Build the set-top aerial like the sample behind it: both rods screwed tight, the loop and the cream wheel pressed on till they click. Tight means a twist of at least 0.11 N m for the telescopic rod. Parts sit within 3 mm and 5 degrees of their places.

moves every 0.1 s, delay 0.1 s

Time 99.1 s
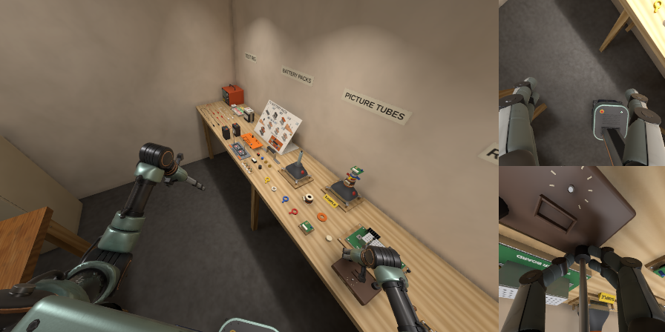C544 R611701316513594532408500539018t500481646i512517647m488516646e586631221 L431639367503595531598503481126t500575645i512426647m488426647e409620281 E511543

Rt500523488i500481491m500484493
R500499499500502500500t500523488m500484493
R499499499500512500500t500518492i500485494m500488496
R498498499500525500500
R497498500500540500500t500518492i500484494
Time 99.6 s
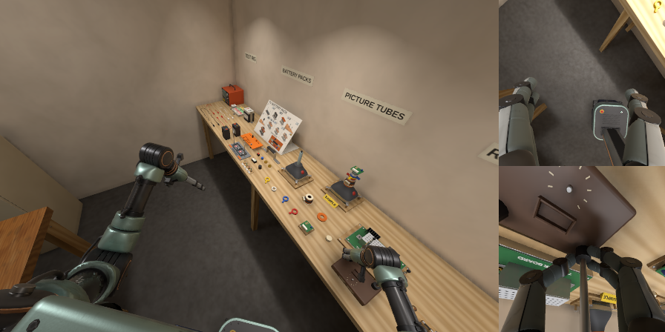C544 R611701316516594530413500549015t500483644i512516646m488515645e583632223 L431639367503595531598503481126t500575645i512426647m488426647e408620281 E511543

R497499500500550500500t500520491i500483493m500486494
R497499501500555499500t500522489i500481492m500484493
R497499501500557499500t500524488i500479491m500482493
R497499502500556500500t500525487m500482492
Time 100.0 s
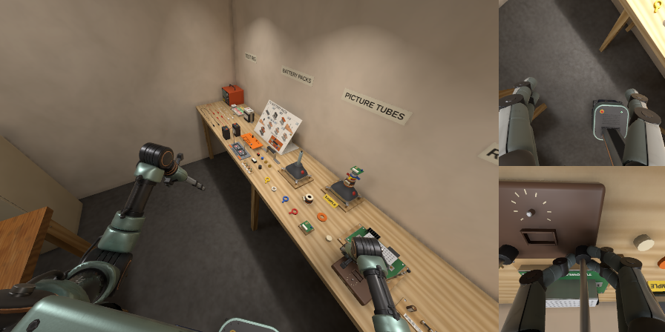C544 R611701316532594512465500594014t500483644i512515646m488515645e574633234 L431639367503595531598503481126t500575645i512426647m488426647e409620281 E511543

R498499502500555500500
R499499502500556500500
R499499502500555500500
R500498502500556500500
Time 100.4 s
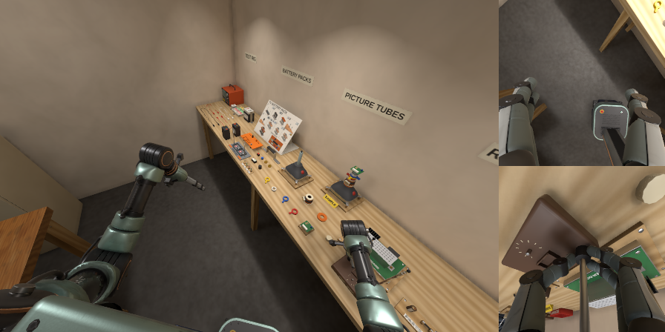C544 R611701316531594486541500591014t500484644i512515646m488514645e574629251 L431639367503595531598503481126t500575645i512426647m488426647e409620281 E511543

R500499502500556500500t500524488m500483493
R501499502501555500500
R501498501501555500500
R502499501501555500500
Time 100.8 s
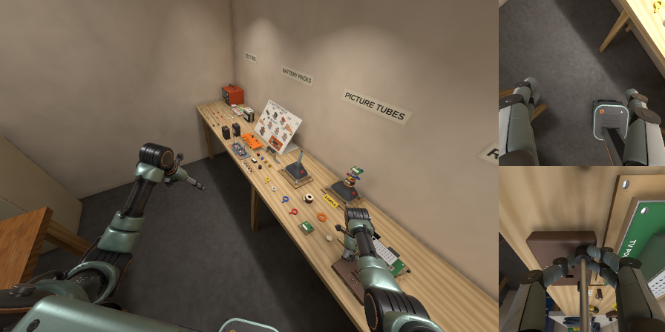C544 R611701317512594468594500534014t500484644i512515646m488515645e581621265 L431639367503595531598503481126t500575645i512426647m488426647e409620281 E511543

R502499500500555500500
R502499500500551500500t500521490i500482493m500485494
R502499499500544500500t500523489i500480492m500483493
R501499499501537500500t500518492i500484494m500487495
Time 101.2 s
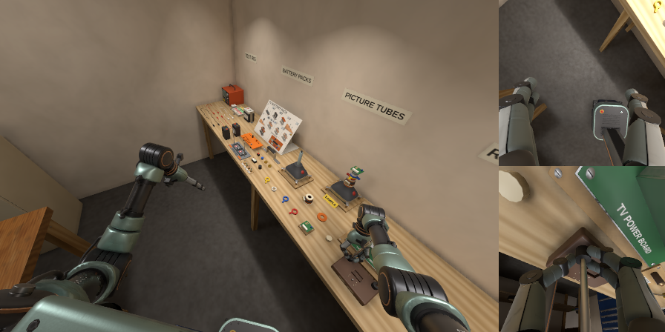C544 R611701317487594468592500462014t500484644i512515646m488515646e588614269 L431639367503595531598503481126t500575645i512426647m488426647e408620281 E511543

R501499499501530500500
R501499499500524500500t500521491i500482493m500485494
R500499499500521500500t500523489i500481492m500483493
R500499499500519500500
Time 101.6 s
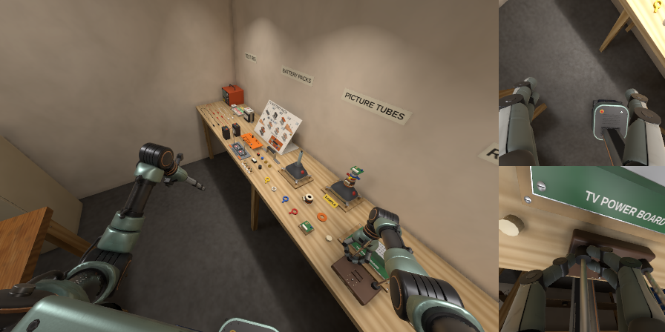C544 R611701318475594476569500428015t500484644i512515646m488515646e592615266 L431639367503595531598503481126t500575645i512426647m488426647e408620281 E511543

R500499499500515500500t500522489
R499499498500509500500i500482492
hold
Rt500521490
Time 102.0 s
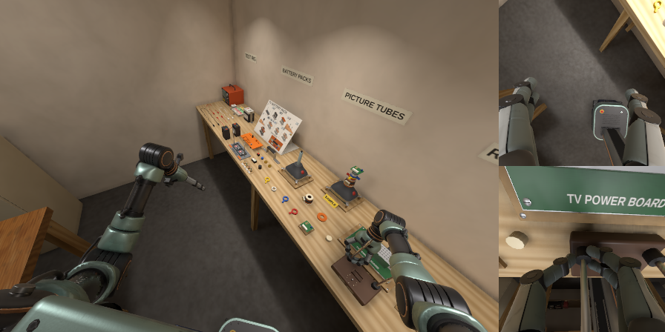C544 R611701317472594481556500417014t500484644i512515646m488516646e593616263 L431639367503595531598503481126t500575645i512426647m488426647e408620281 E511543

hold
Rt500516493i500487495m500486495
Rt500505498i500496499m500495499
Rt500499500i500501500m500501500
Rt500498500i500502500m500502500
Rt500497500i500504500m500503500
Rt500496500i500504500m500503500
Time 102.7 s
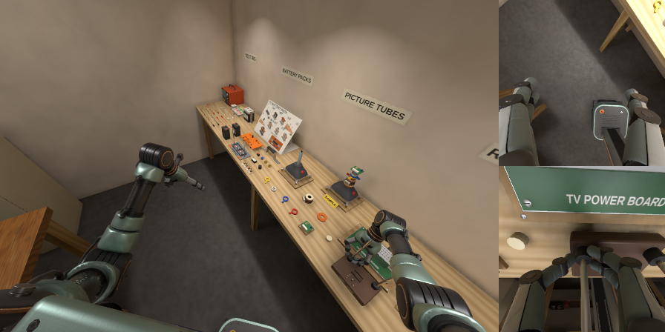C544 R611701317472594481555500417019t500482645i512517646m488519646e593616263 L431639367503595531598503481126t500575645i512426647m488426647e408620281 E511543

R499499498i500503500
Rt500499500i500503500
Ri500501500
Rt500499500i500502500
Rm500501500
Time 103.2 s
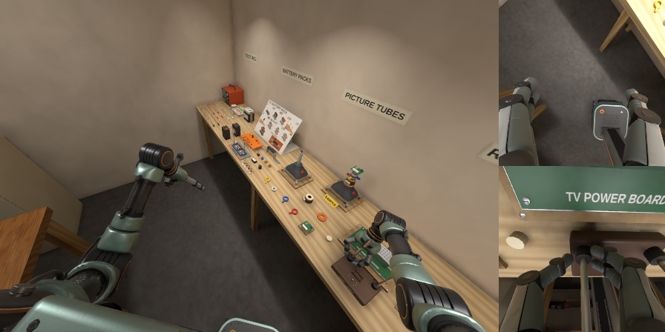C544 R611701317471594481555500417027t500478645i512522646m488522647e593616263 L431639367503595531598503481126t500575645i512426647m488426647e408620281 E511543

Rt500498501i500502500
R500498499t500498501m500501500
R500497499
R500495499
R503490501
R508484504
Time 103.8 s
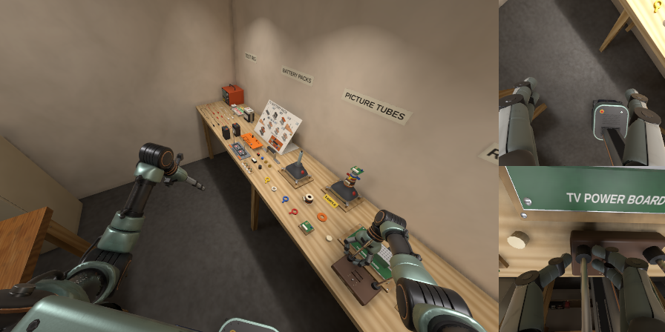C544 R611700317472594481555500417029t500477646i512523646m488522647e593616263 L431639367503595531598503481126t500575645i512426647m488426647e408620281 E511543

R516478509
R522477509500497499500
R524480503500490498500
R522485493500482497500
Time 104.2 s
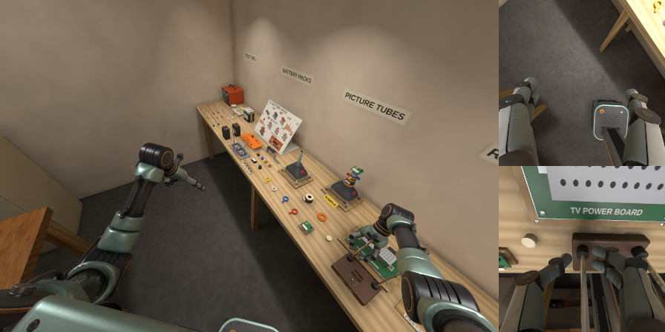C544 R619692321473594480558499418029t500477646i512523647m488522647e597611267 L431639367503595531598503481126t500575645i512426647m488426647e408620281 E511543

R525487480501472494500
R528489471502465492500
R529491468504464492500
R528492472505469493500
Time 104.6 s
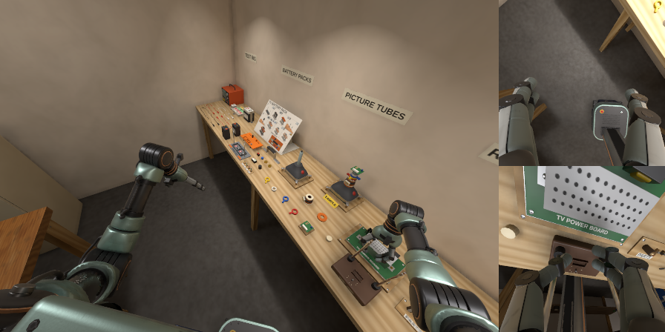C544 R630687313491596474586494448029t500477646i512523646m488523647e599616256 L431639367503595531598503481126t500575645i512426647m488426647e408620281 E511543

R522493479504477495500
R514495488503485496500
R507498495501493498500
hold
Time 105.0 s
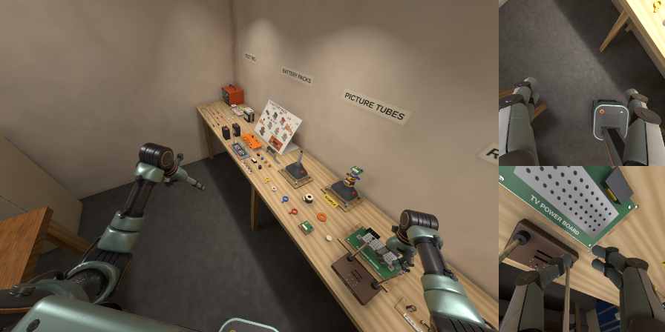C544 R638685306505598479596490476029t500477646i512523646m488523647e602619246 L431639367503595531598503481126t500575645i512426647m488426647e408620282 E511543

R500499499500500500500
hold
hold
B500500499
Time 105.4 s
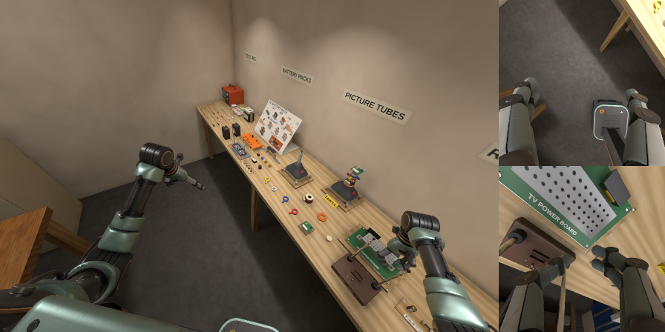C544 R639685306505598479597490476029t500477646i512523646m488523647e602619246 L431639367503595531598503481126t500575645i512426647m488426647e408620281 E511543

B500498492
B499496480
R500499499 B499492464
B498489450
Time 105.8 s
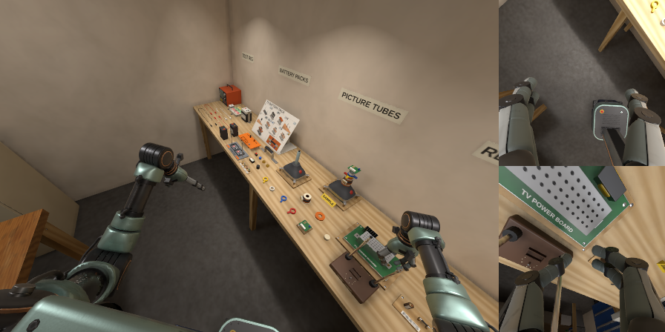C544 R639685305505598479597489476029t500477646i512523646m488523647e604619244 L431639367504595531598503481126t500575645i512426647m488426647e411620282 E511543

B498487439
B497486432
B497484425
B496483422
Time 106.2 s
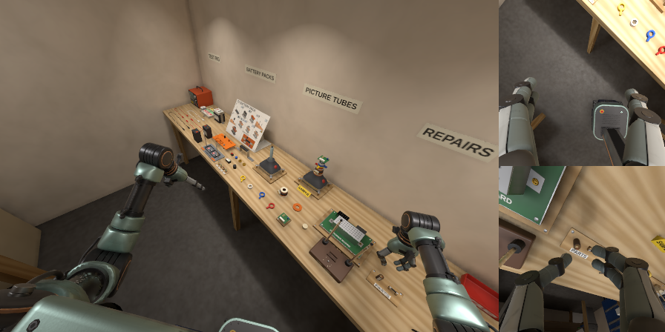C544 R638685305505598479597490476029t500477646i512523646m488523647e604619242 L431639367503595531598503481126t500575645i512426647m488426647e411620283 E511543

B497484424
B497485428
B498487438
B498489449
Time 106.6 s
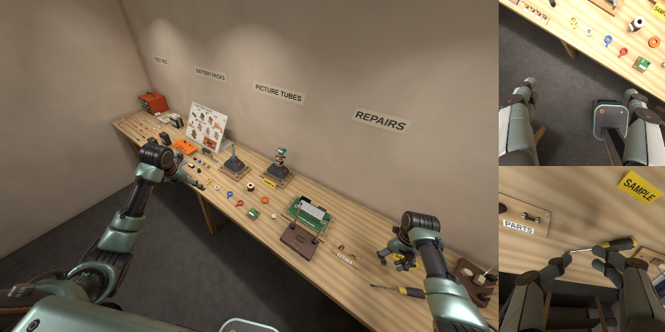C544 R638685306505598479597490476029t500477646i512523646m488523647e603619243 L431638367503595531598503481126t500575645i512426647m488426647e410620283 E511543

B498492459
B499495475
hold
hold
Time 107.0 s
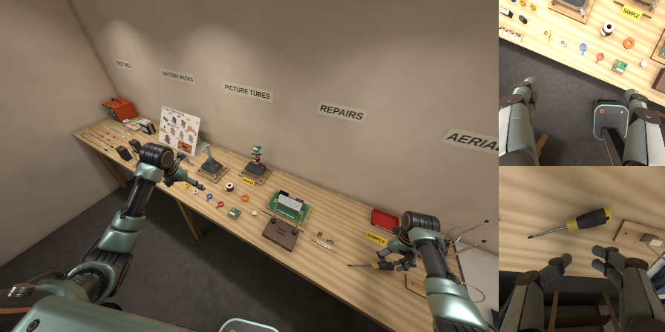C544 R638685306505598479597490476029t500477646i512523647m488523647e602619246 L430638367503595531598503481126t500575645i512426647m488426647e408620282 E511543

hold
hold
hold
hold
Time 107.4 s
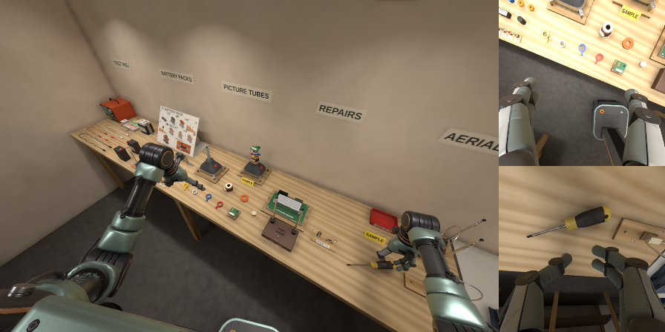C544 R639685306505598479597490476029t500477646i512523646m488523647e603619246 L431639367503595531598503481126t500575645i512426647m488426647e409620281 E511543

E497500
E481503
E452508
E417515
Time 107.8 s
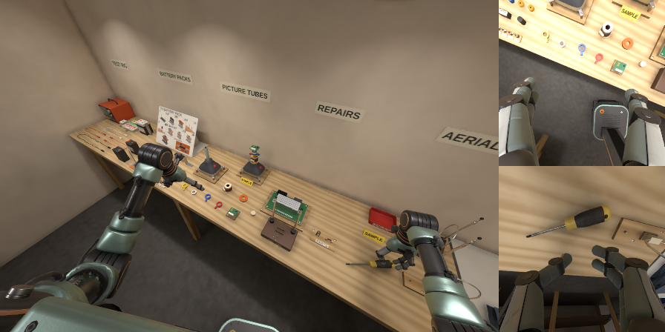C544 R636685311506598479597490479029t500477646i512523646m488523647e601619250 L426638364502595531599503484126t500575645i512426647m488426647e407620278 E509544

E387520
E367524
R500499499 E362524
E370523
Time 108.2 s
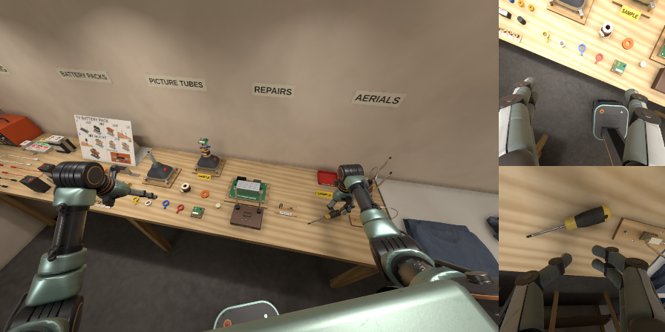C549 R587684363514598484596490524029t500477646i512523646m488523647e583617294 L375637320488595529596503529126t500575645i512426647m488426647e395618234 E483548

E393519
E429513
hold
hold
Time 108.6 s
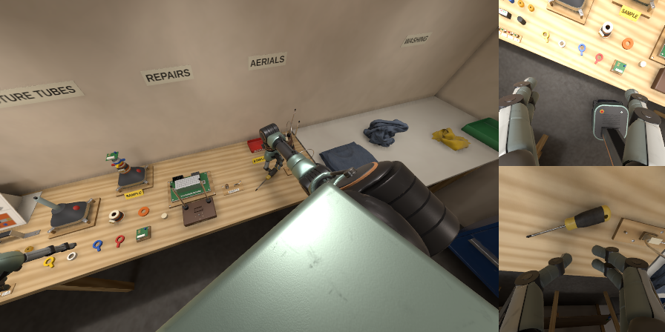C553 R524682389520598491578490562029t500477646i512523646m488523647e549616324 L349636261478595521575503566126t500575645i512426647m488426647e404617192 E458553

hold
hold
hold
hold
R510499498502493499500
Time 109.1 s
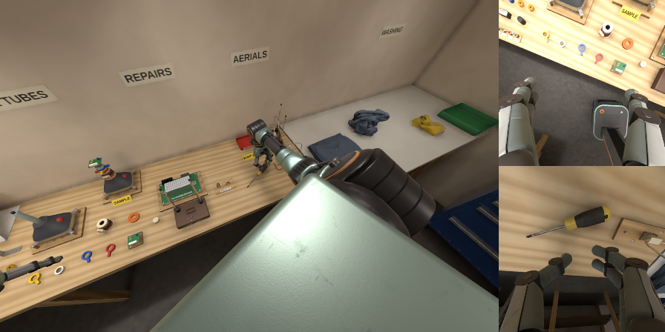C553 R519682390520598492576490565029t500477646i512523646m488523647e547616326 L349636257477595520573503569126t500575645i512426647m488426647e405617189 E456553

R521499498504486499500
R538499498507475499500
R550499499510467499500
R554499500511463500500
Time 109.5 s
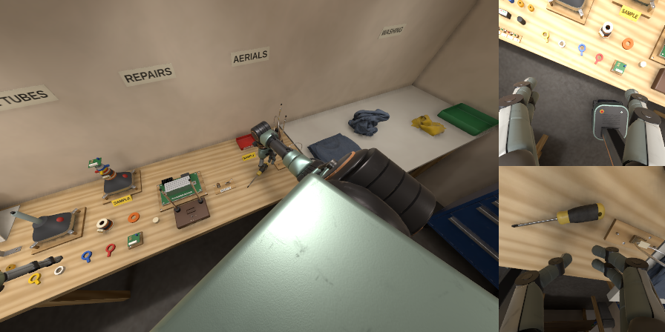C553 R530682390522597504557483580029t500477646i512523646m488523647e565615320 L349636257477595520573503569126t500575645i512426647m488426647e406617189 E456553

R552498501510463501500
R547498503509465503500
R545498507507466504500
R543497511506466505500
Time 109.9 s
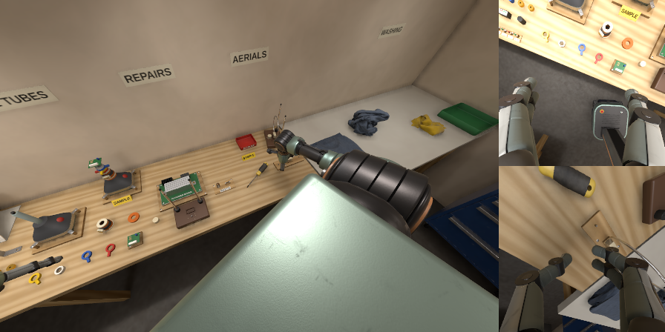C553 R549682392512595528510471595029t500477646i512523646m488523647e592595318 L348635257477595521573503569126t500575645i512426647m488426647e405617189 E456553

R538497514505468505500
R528500516504475505500
R522504518503480505500
R517507517503484504500
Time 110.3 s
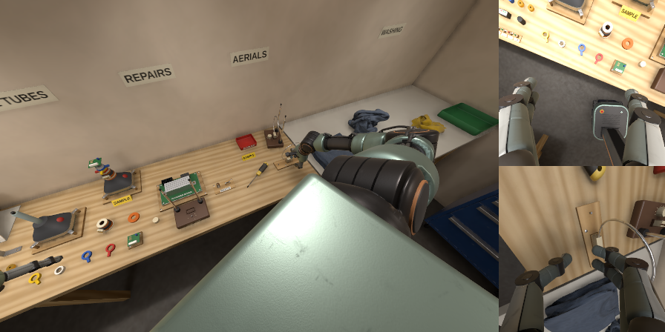C553 R563682398492594535474465590029t500477646i512523646m488523647e599579323 L348635257477595520573503569126t500575645i512426647m488426647e405617189 E456553

R510510515502489502500
R502511512501494501500
R498508506
hold
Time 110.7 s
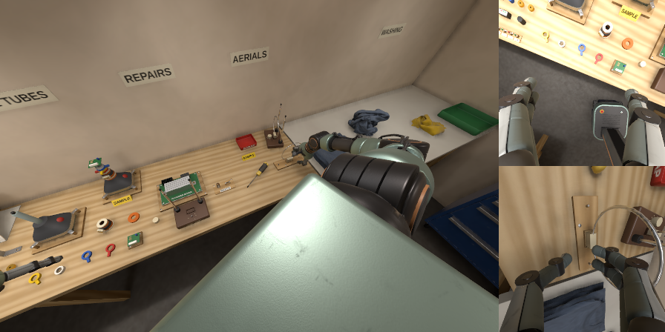C553 R566686405484592535463462585029t500477646i512523646m488523647e595589320 L348635257477595520573503569126t500575645i512426647m488426647e405617189 E456553

hold
hold
R500498499500499500500
hold
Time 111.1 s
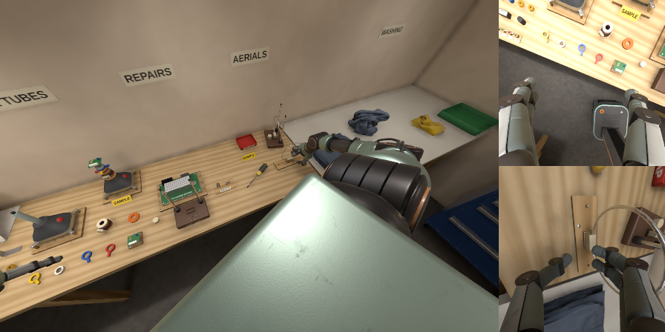C553 R566687405484592535463462585029t500477646i512523646m488523647e595589320 L348636257477595520573503569126t500575645i512426647m488426647e405617189 E456553

R500499499
hold
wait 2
R500498498
hold
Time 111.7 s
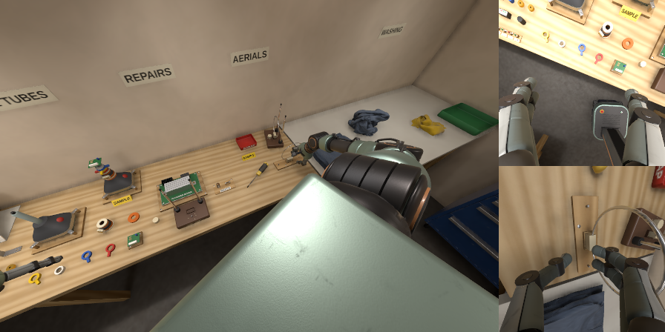C553 R566687405484592535462462584029t500477646i512523646m488523647e595589320 L348636257477595520573503569126t500575645i512426647m488426647e405617189 E456553

hold
R499499499
R498504504501500500500
R496511509
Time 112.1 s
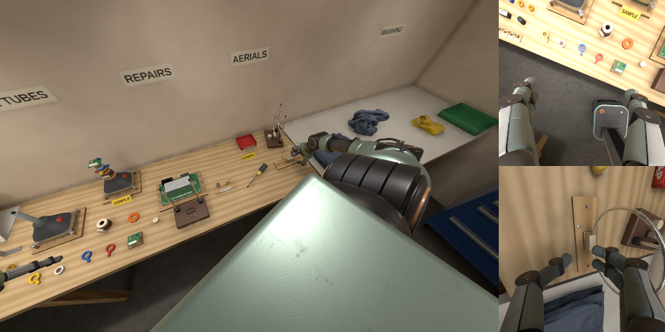C553 R566687406484592535462462584029t500477646i512523646m488523647e594591320 L348635257477595520573503569126t500575645i512426647m488426647e405617189 E456553

R493518513
R491522516
R491522515
R492519513
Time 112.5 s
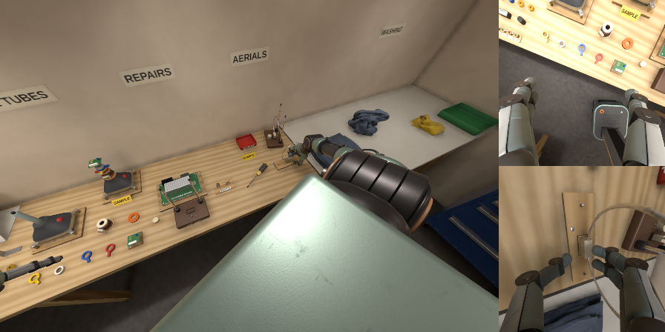C553 R563696412484592535462461584029t500477646i512523646m488523647e581603322 L348636257477595520573503569126t500575645i512426647m488426647e405617189 E456553

R495513510
R497508507
R499503502
hold
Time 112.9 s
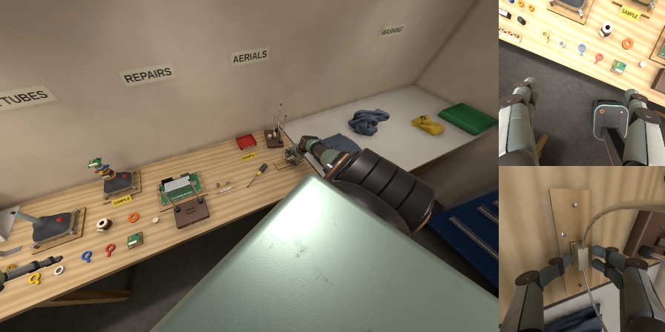C553 R561700415484592535462461584029t500477646i512523646m488523647e572606326 L348636257477595520573503569126t500575645i512426647m488426647e405617189 E456553

hold
R500499499
hold
hold
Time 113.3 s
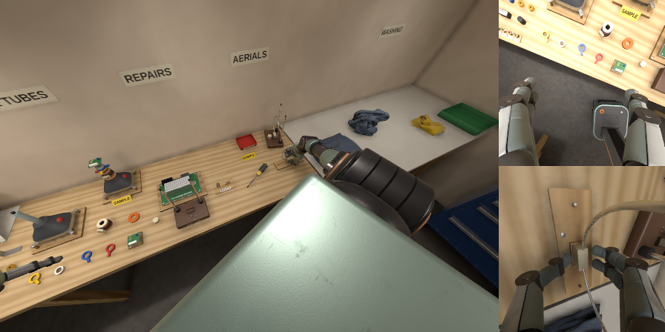C553 R561700415484592535462461584029t500477646i512523646m488523647e572607326 L348635257477595520573503569126t500575645i512426647m488426647e405617189 E456553

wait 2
R501499499t500509500i500492500m500492500
R502499500t500504499i500497499m500497499
Rt500517494i500487496m500487496
Rt500505500i500495500m500495500
